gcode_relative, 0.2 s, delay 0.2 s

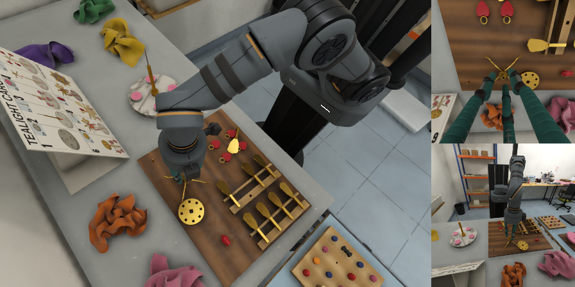R 589 -22 84, 1 1 -100, -63 77 0, 36. Base. Camera 705 164 700, -35 -30 -89, -75 66 8

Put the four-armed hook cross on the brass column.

G91 G1 X0.3 Y0.1 Z-9.1 A0.0 B0.1 C0.0 S36.4
